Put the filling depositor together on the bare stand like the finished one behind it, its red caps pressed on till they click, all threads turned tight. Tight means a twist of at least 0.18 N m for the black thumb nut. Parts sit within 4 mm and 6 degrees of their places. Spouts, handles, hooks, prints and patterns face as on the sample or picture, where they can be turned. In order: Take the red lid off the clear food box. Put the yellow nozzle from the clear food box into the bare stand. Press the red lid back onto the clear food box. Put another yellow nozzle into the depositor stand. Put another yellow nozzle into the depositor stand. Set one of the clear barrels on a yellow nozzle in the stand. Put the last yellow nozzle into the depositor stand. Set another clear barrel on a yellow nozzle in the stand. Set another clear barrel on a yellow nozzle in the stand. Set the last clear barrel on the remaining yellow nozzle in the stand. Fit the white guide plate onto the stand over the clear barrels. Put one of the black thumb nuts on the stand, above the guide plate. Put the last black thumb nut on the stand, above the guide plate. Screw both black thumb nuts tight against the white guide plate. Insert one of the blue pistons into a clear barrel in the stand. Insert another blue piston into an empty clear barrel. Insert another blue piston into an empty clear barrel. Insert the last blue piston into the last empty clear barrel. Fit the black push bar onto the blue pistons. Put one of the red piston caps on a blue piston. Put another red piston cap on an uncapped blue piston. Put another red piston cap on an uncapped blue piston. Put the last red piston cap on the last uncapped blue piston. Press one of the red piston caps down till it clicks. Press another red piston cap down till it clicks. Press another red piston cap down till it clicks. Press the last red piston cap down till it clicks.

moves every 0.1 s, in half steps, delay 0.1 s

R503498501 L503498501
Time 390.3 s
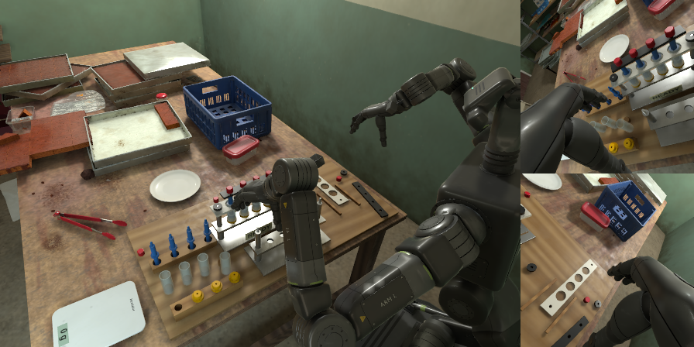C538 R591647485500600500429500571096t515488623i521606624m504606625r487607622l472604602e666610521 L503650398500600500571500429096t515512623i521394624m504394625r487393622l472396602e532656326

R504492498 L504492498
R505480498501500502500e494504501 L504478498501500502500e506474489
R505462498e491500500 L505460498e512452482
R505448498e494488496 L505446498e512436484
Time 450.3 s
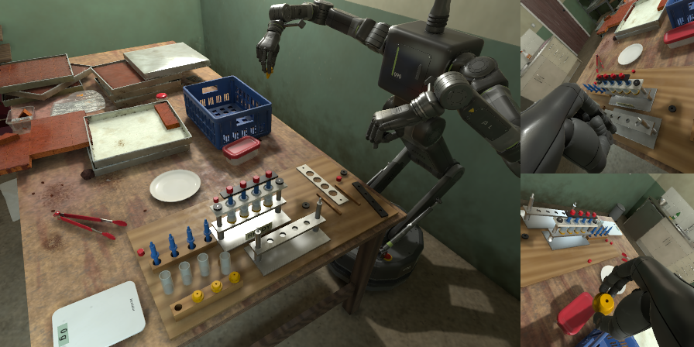C538 R514626576494599487459486410028t515526624i524568625m506569625r490542560l478540554e573593664 L585626438486599503597514481000t521456581i517453624m506456575r490460566l478461560e679624425

B483532513
Rt500504499m500498499 B489521509
Rt500503499r500499501 B495510505
Rm500499499l500499501 B499507502
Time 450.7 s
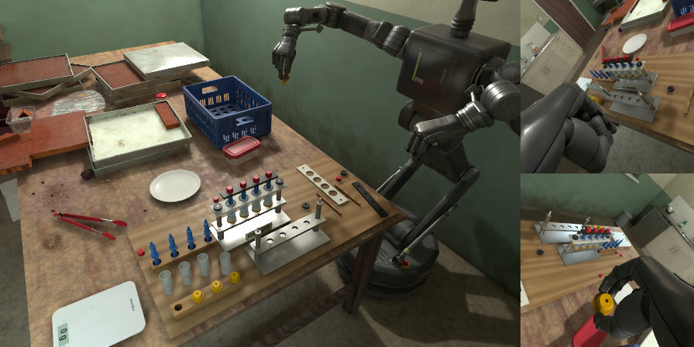C538 R527626561495599487463486408028t515526624i524569626m506569625r490542560l479540555e582593651 L604626426486599502598514485000t521456581i517453624m506456575r490460566l478461560e697624416

Rt500504499m500498499r500499501 B499515501
Rt501508499i499496499m500497499 B497530502
Rt501511498i499494499m500495499r500501498l500501498 B495543504
Rt501512497i499494498r500500497l501501498 B495552505
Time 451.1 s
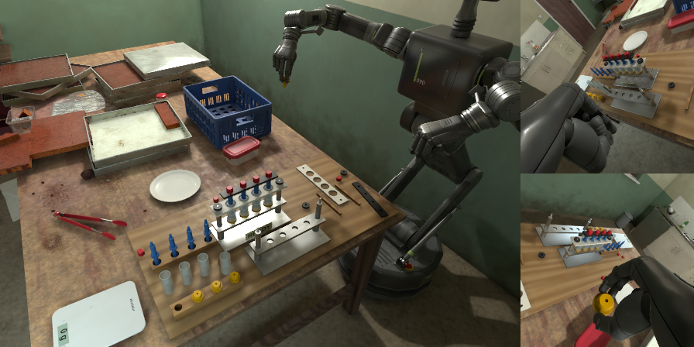C538 R528627557496599486463486408028t515526624i524568626m506569625r490541561l479539556e585593645 L605626423487599501598513486000t521456581i517453624m506456575r490460566l478461560e702624411

Rt501510498r500500497l501501498 B494559506
Rt501507499i500496499m500497499r499501497l500501498 B494559505
Rt501506499 B494556505
Ri500497500 B495551505
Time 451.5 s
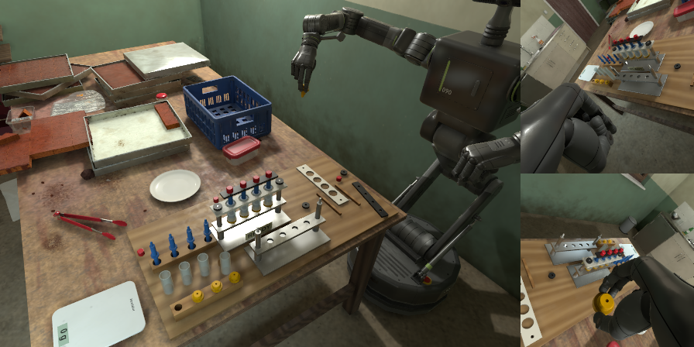C538 R544626533495599487465486407027t515526624i524568625m506569625r490541558l479541553e597592625 L624626400486599502598514488000t521456581i517453624m506456575r490460566l478461560e718624393

Rt500505499r500500501 B495542504
Rt500504499i499498499m500498499r500500502l501499501 B497531503
Rt500503499i499498499m500499499r500500503l501499502 B498518501
Rm500499500r500499503l501499503 B500507499
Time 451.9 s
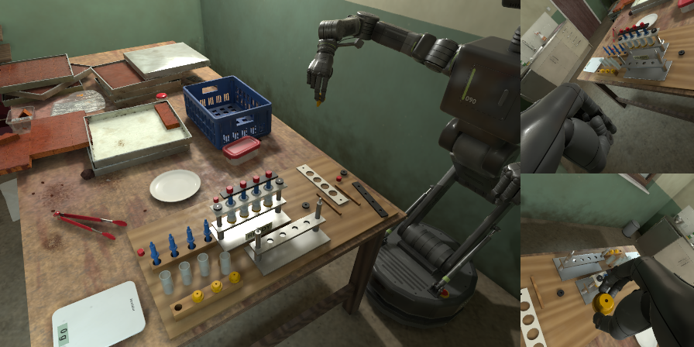C538 R556626515495599487466486407028t515525624i524568625m506569625r490542558l479541553e608593607 L637626383486599502598514489000t521456581i517453624m506456575r490460566l478461560e731624377

Rt500505499m500498500 B500504493
Rt501510498i499495499m500496499l500500501 B502508485
Rt501514497i499493499m500493498r500501498l500501499 B503515476
Rm500494498l500500498 B504522468
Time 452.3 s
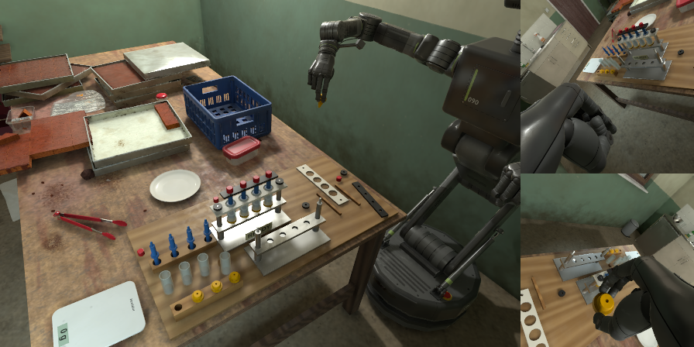C538 R555627518496599486464486408028t515526624i524568625m506569625r490541561l479540555e611593608 L634626385486599501598514486000t521456581i517453624m506456575r490460566l478461560e729624375

Rt501512497r500501497l500501498 B504528459
Rt501509498i499495499m500496499r500501497l500501498 B505533451
Rt501506499i500496499m500497499l500501498 B506537444
Rt500505499i500497499m500498499r500500499l500500499 B508540438
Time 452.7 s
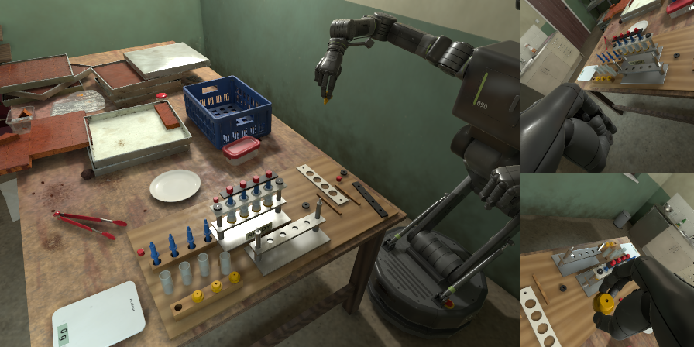C538 R563626523494599488454486412027t515526624i524568626m506568625r490542558l478541553e627592607 L625626381486599503596514476000t521456581i517453624m506456575r490460566l478461560e719624362

Rt500504499i500498499r500499501l501499501 B509543433
Rt500503500m500499500r500499503l501499502 B510548427
Rt500504499m500498500r500499503l501499503 B510551423
Rt501508498i499496499m500497499 B510552420
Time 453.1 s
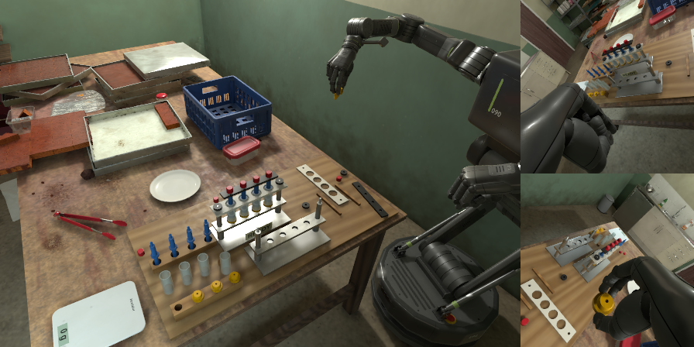C538 R574626533491599489437486423028t515525624i524568625m506569625r490542558l479540553e654593602 L608626382487599506589514457000t521456581i517453624m506456575r490460566l478461560e696624344

Rt501507498i499497500r500501500l500501500 B511553417
Rr500501499l500501499 B512555415
Rt501509498i499495499m500496499r500501498l500501498 B512556414
Rt501510498m500495499r500501497 B512556415
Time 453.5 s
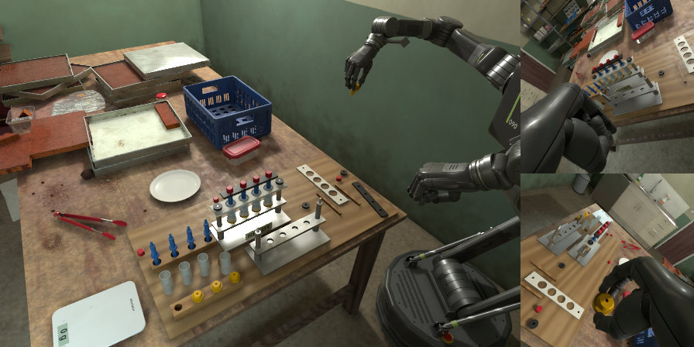C538 R591626540489599491421486440028t515526624i524568626m506569625r490542560l478541554e685593588 L588626385489599509577514437000t521456581i517453624m506456575r490460566l478461560e664624328

Rl500501498 B512555416
Rt501509498 B511553418
Rt501508498m500496498 B510551421
Ri500496499 B510549425
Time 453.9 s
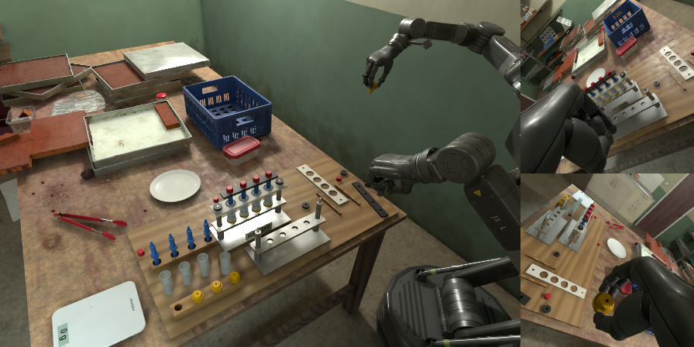C538 R609626543487599494409486462027t515526624i524568625m506568625r490543557l478542552e712593567 L568626393492599511559514420000t521456581i517453624m506456575r490460566l478461560e628624320

Rt500507499m500497499 B509546429
Rt500509498 B508542435
Rt501510498i499495499m500496499 B507538442
Ri499496499 B506533449
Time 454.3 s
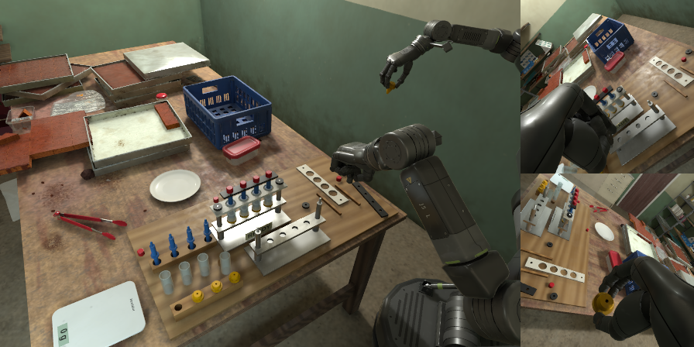C538 R626626542486599498402486484027t514526624i524568625m506568625r490543557l478542551e734593539 L552626406495599513539514409000t521456581i517453624m506456575r490460566l478461560e590624321

Rt501509498r499500499 B505529455
Rt501508498 B504524463
Rm500496499 B503519472
B502513481
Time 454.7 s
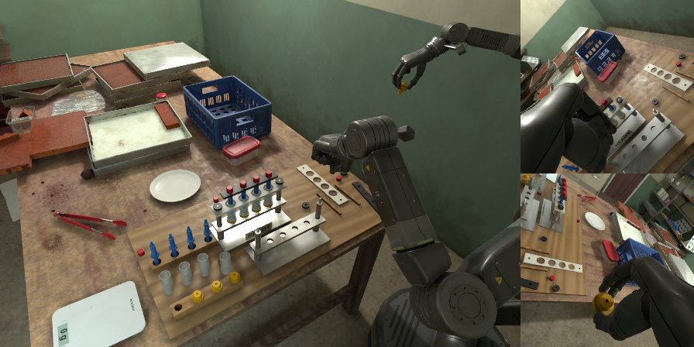C538 R635626540486599499401486495027t515526624i524568625m506568625r490543556l478542551e740593528 L545626414496599513528514405000t521456581i517453624m506456575r490460566l478461560e576624324

B501507489
B501504495
B501508496
B501516492
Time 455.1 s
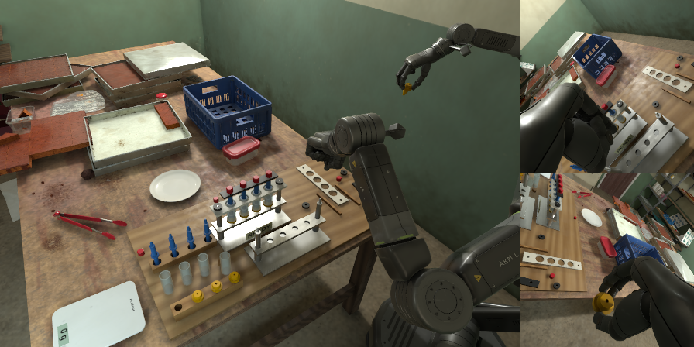C538 R637626539486599500401486499027t515526624i524568625m507568625r489543556l478542551e742593523 L543626416497599513524514404000t521456581i517453624m506456575r490460566l478461560e571624325

B502526487
B503536483
B504544479
B505552474
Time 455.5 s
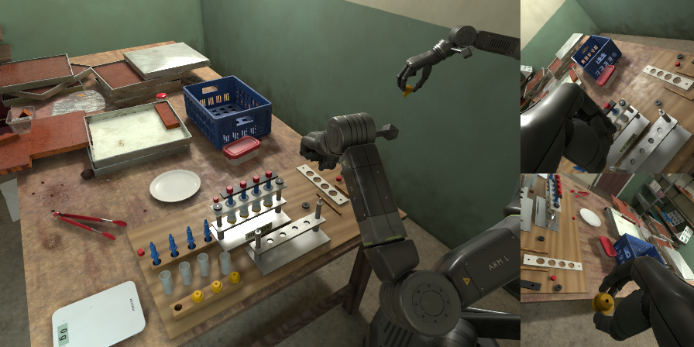C538 R636626534486599500401486502027t515526624i524568625m507568625r489543556l478542551e739592513 L538626414497599513521514403000t521456581i517453624m506456575r490460566l478461560e562624321

B505557471
B506561470
B507564468
B507567467
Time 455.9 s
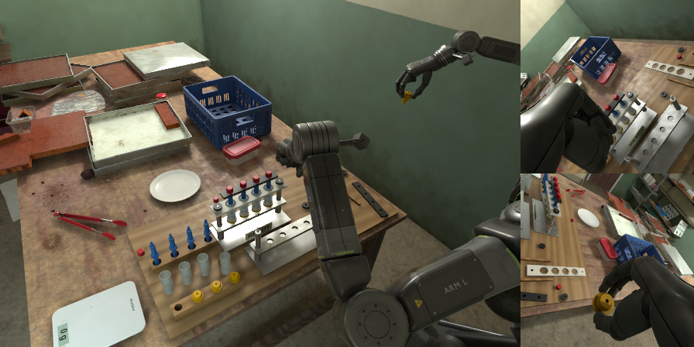C538 R630626520486599501402486510027t515526624i524568625m507568625r489543556l478542551e732592491 L523626408498599514513514402000t521456581i517453624m506456575r490460566l478461560e540624315

B507567466
B507566467
B507565468
B506560470
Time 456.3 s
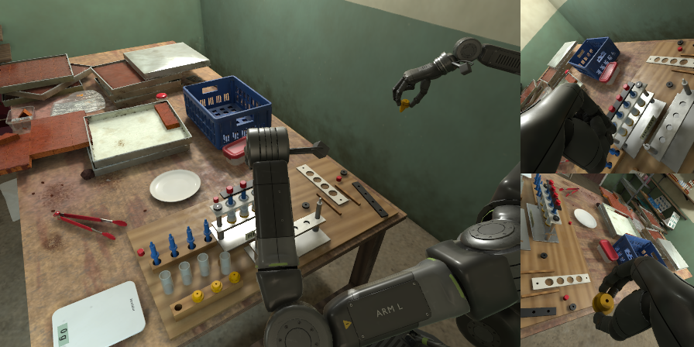C538 R622626504486599503403486520027t515526624i524568625m507568625r489543556l478542551e721593465 L504626404499599514504514401000t521456581i517453624m506456575r490460566l478461560e511624309

B505556472
B504549475
B504542479
B503534483
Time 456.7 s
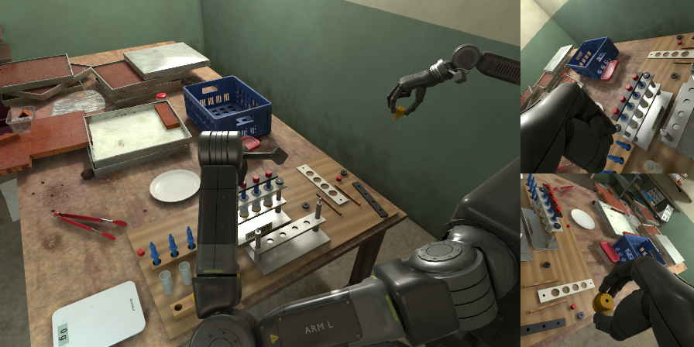C538 R614626491487599504405486528027t515526624i524568625m507568625r489543556l478542551e710593445 L488626401501599514495514401000t521456581i517453624m506456575r490460566l478461560e488624306

B502526487
B501516492
hold
hold
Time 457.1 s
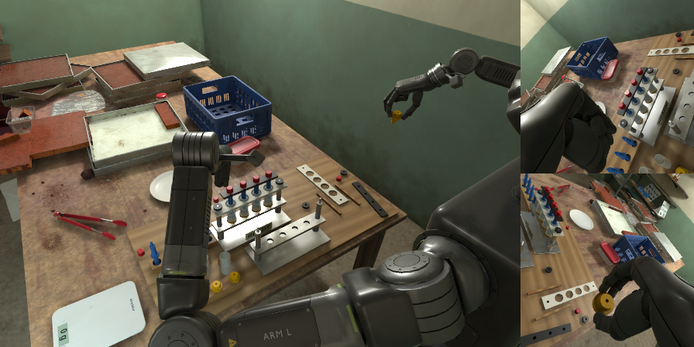C538 R610626485487599504406486532027t515526624i524568625m507568625r489543556l478542551e704593435 L480626400501599514491514401000t521456581i517453624m506456575r490460566l478461560e476624306

hold
B502505499
B508516497
B515529496
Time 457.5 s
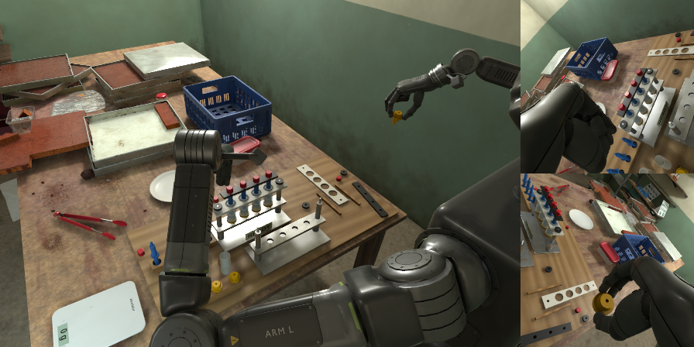C538 R611626486486599504406486532027t515526624i524568625m507568625r489543556l478542551e703593435 L481626401501599514491514401000t521456581i517453624m506456575r490460566l478461560e476624305

B521538495
B521540495
B517533495
B509518498
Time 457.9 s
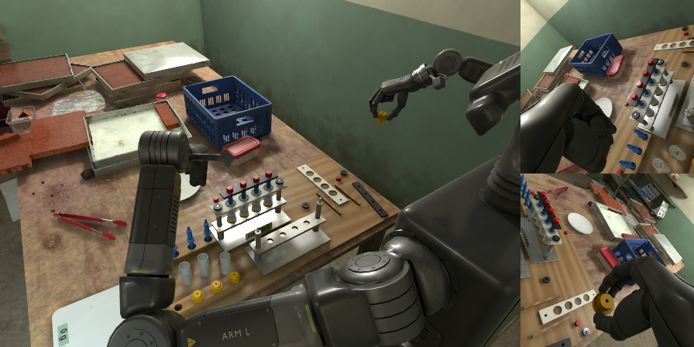C538 R595626484487599505407486533027t515526624i524568625m507568625r489543556l478542551e688592432 L464626401502599514490514401000t521456581i517453624m506456575r490460566l478461560e459624305

hold
hold
hold
hold
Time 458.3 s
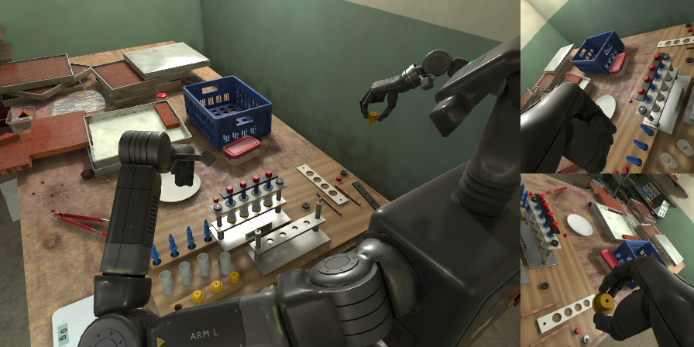C538 R592626483487599504407486533027t515526624i524568625m507568625r489543556l478542551e684593431 L461626401501599514490514402000t521456581i517453624m506456575r490460566l478461560e454623306

hold
hold
hold
hold
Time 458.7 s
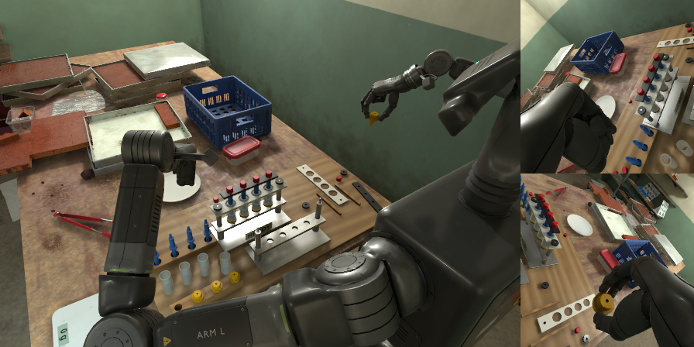C538 R591626483487599504407486533027t515526624i524568625m507568625r489543556l478542551e684592431 L460626401501599514490514402000t521456581i517453624m506456575r490460566l478461560e454624306

hold
Rt502509498m499495498l500500499
hold
R497504499e499510503 L497504499
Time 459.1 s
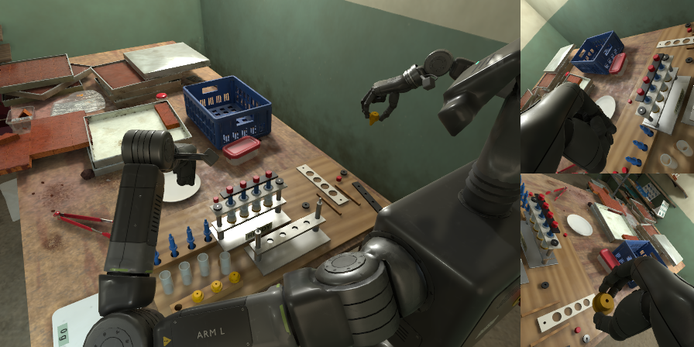C538 R592626483487599504407486533027t515526624i524568625m506568625r489543556l478542551e684593431 L460626401501599514490514402000t521456581i517453624m506456575r490460566l478461560e454624306

R497516499t501510498i499495499e498534505 L499516498e499520503
R500532500t501511498e497558508 L500532500e498538505
R500546500t500511498e498574510 L500546500e496552506
R500554500e498580510 L498556501e495556504
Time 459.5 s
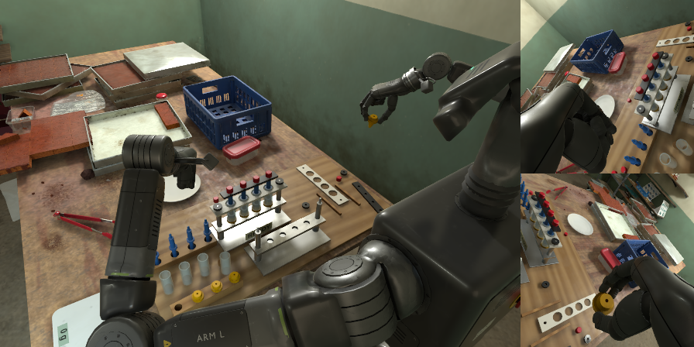C538 R591630484487599504407486533027t516526624i524568625m506568625r489543556l478542551e683598432 L460630401501599514490514402000t521456581i517453624m506456575r490460566l478461560e454627306

R500560500497500499500t500509498e498578510 L498562501499500498500e496558502
R500554500t500508498i500496499e499568507 L500554500e495552502
R500550500m501497499e499564507 L500548500e495552502
R499546498t500507498l501500501e501562506 L499546498e493550503
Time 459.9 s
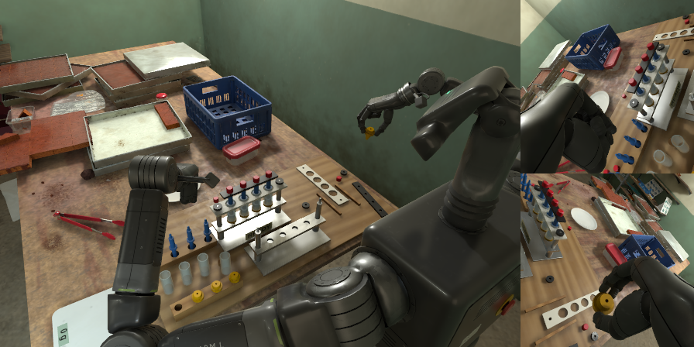C538 R591643484487599503407487533027t515526624i524568625m506568625r489543556l478542551e683617434 L460643401502599513490514401000t521456581i517453624m506456575r490460566l478461560e453641307

R499544498r500500501e499562507 L499544498e493550505
R499540498l501499501e499558507 L501542497e493546503
R502542499t500509499m500496499e501558506 L501542497e493546503
R502542499t501512497i499495499m499495498e501558506 L501544497e491548504
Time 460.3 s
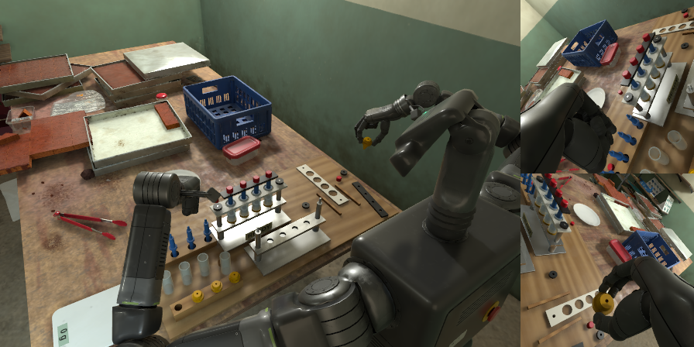C538 R591651484487599503407487533027t515526624i524568625m507568625r490543557l478542551e683626435 L460651401502599513490514401000t521456581i517453624m506456575r490460566l478461560e452649307

R501542497r500500499e501562506 L501542497e490550507
R501540497t501510497l500501499e499564507 L501540497e490548507
R501532497t501509498i499495499m500495499e499562507 L501532497e488546507
R501516497503500501500r500501499e498546505 L501516497501500502500e491532509
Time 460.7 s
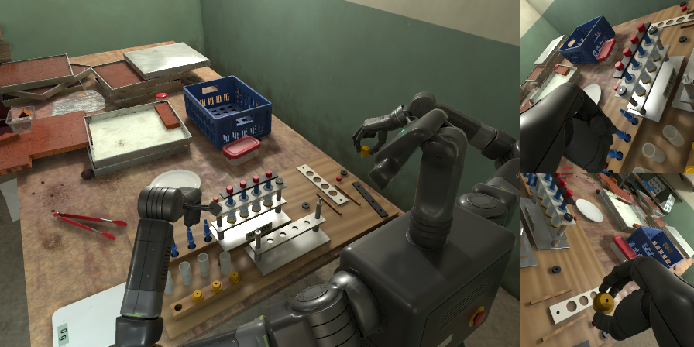C538 R591660484487599503407487533027t515526624i524568625m506568624r490543556l478541551e683638436 L460660401502599513490513401000t521456581i517453624m506456575r490460566l478461560e450659307

R502502495t501511498i499494499e499526503 L503502497
L502494495
Rt500510498i499495499
Rt500508498i499496499m500496498
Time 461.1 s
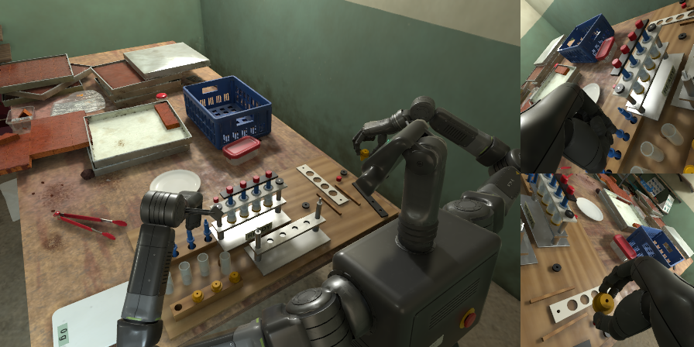C538 R591662484487599505407486533027t515526624i524568626m506568625r490543556l478542551e683644437 L460662401501599514490514402000t521456581i517453624m506456575r490460566l478461560e449663309

Rt500506499m500497499r500500501
Rt500505499i500498499m500498499r500499502l501499502
R479494483497502499500t500505499r500499503
R449484459496506500500t500505499i500498500l501499502
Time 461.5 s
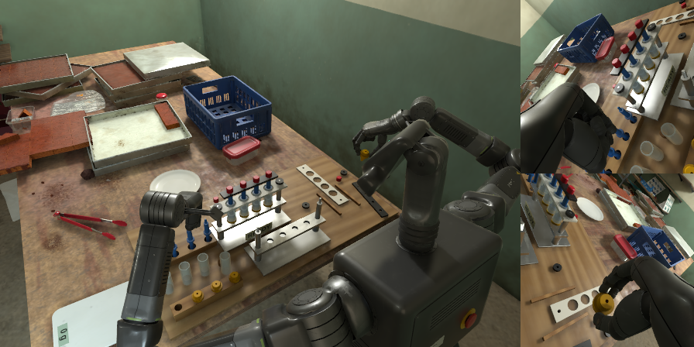C538 R591662484487599504407486533027t515526624i524568625m506568625r490543557l478542551e683644437 L460662401501599514490514401000t521456581i517453624m506456575r490460566l478461560e449663309

R423486440495510498500t501507498i499496499m500497499
R414500433493512499500t501510498i499495499m500495499r500500499
R411512432493512499500r500500498l500501499
R413516431491512500500t501511498i500495499r500501498l500501498
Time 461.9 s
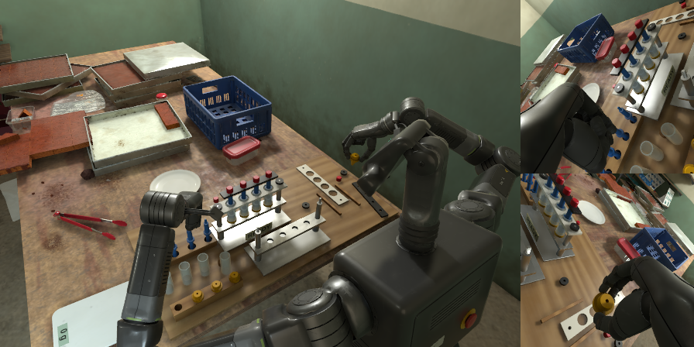C538 R576661472488599501409489540027t515526624i524568625m506568625r490542558l479541553e672648447 L460662401501599514490514401000t521456581i517453624m506456575r490460566l478461560e449663309

R415518431491512500500r500501498
R415522431491512500500t500509498e414512549
R413524431493512499500t500507498i499496499m500496498e405510546
R414526433493512499500t500505499i499497500m500497499r500500501l500500501e400510542
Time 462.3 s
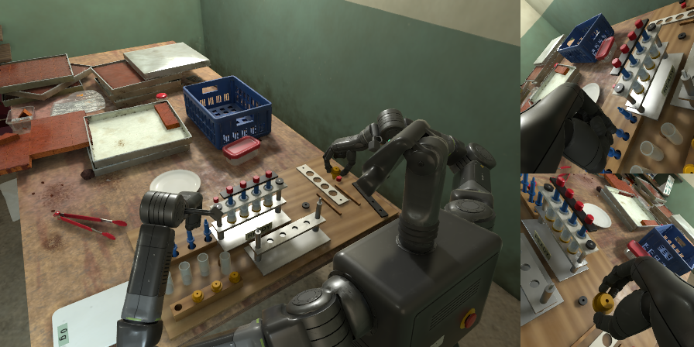C538 R561665460489599497412492547027t515526624i524568625m506568625r490543556l478542551e660650454 L460662401501599514490514401000t521456581i517453624m506456575r490460566l478461560e449663309

R414526435491512500500t500504499i499498500m500498499r500499502l501499502
R415528432492512501500t501506499i499497500r500499502
R416528434492512501500
R415532432492512501500t501505499i500497499l500500501
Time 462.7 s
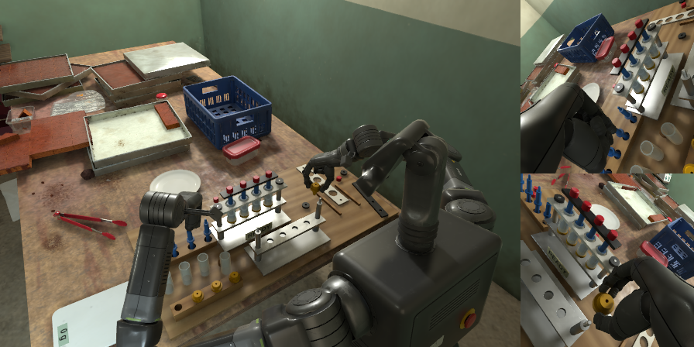C538 R543670447489599492416495555028t514526624i524568626m506569625r490542558l479541553e639653462 L460662401501599514490514401000t521456581i517453624m506456575r490460566l478461560e449663308

R419534435493512499500r500500501
R419536435493512499500t500504499i500498499r500499502l500500501
R420538437492512501500t500505499
R422542438492512501500t500508498i499496499m500497499r499500500e400522481
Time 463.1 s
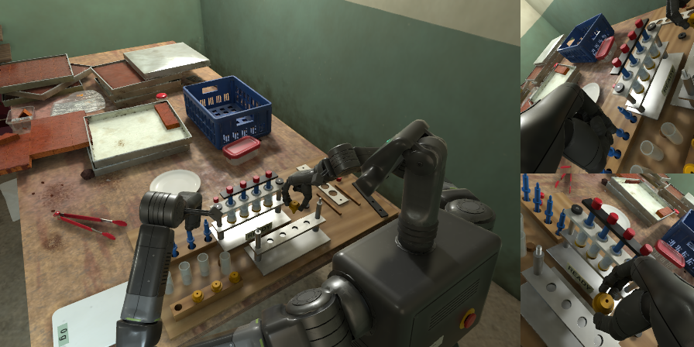C538 R526677434489599488421499562028t515525624i524568625m506569625r490542559l478541554e616657463 L460662401501599514490514401000t521456581i517453624m506456575r490460566l478461560e449663308

R431550443495510502500t501510498i499495499m500496499r500501498l500500499e415524476
R445556454496508502500t501511498i499494499m500495499r500501497l500501498
R466546471496506502500t501512498
R486522489t501511498r500501498l500501498
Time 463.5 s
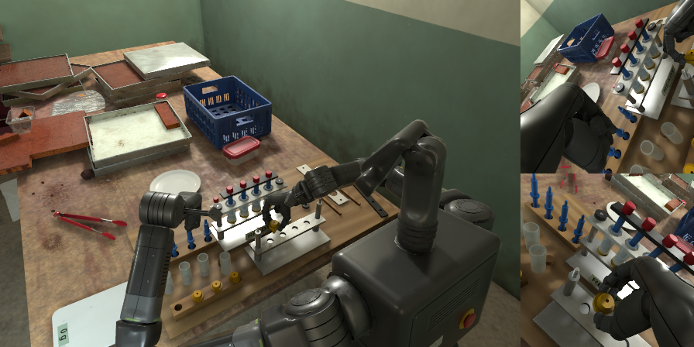C538 R512687422487598484426501567027t514526624i524568625m506568625r490542558l478541553e598662459 L460662401501599514490514401000t521456581i517453624m506456575r490460566l478461560e449663309

R499504498t501509498i499495499
Rt501506498i500496499m500497499
Rt500504499i500497499r500500501l501499501
Rt500503499i500498499m501498499r500499502l501499502
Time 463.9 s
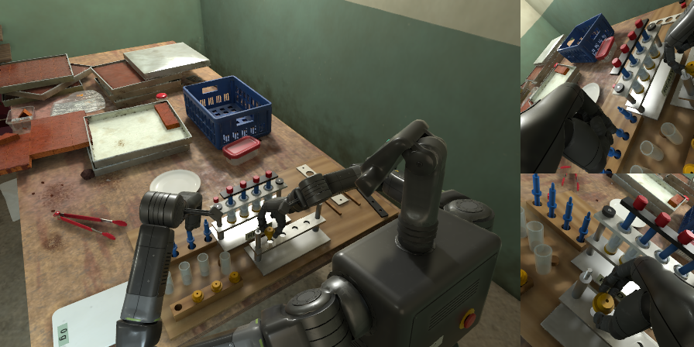C538 R509691421487598484427502568027t514526624i524568626m506569625r490543557l478542551e596664457 L460662401501599514490514401000t521456581i517453624m506456575r490460566l478461560e449663309

Rr500499503l501499503
R504496500t501506499i499497500
Rt501511498i499495500m500496499r499500500l501500500
Rt501514497i499494499m499494498r500501498l500500498
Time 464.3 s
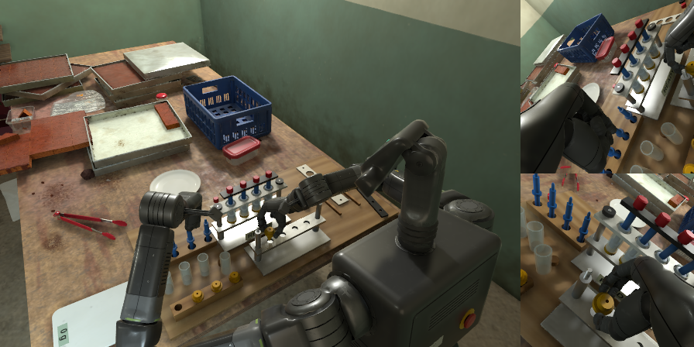C538 R510691421487598484427501568028t514525624i524568625m507569625r490542560l479541554e597664457 L460662401501599514490514401000t521456581i517453624m506456575r490460566l478461560e449663309

R503498501t501512497
Rt501508498i499495499m500496499r500501498l500501498
Rt501506499i499496499m500497499
R504500498t501504499i499498499m500498499l500500501
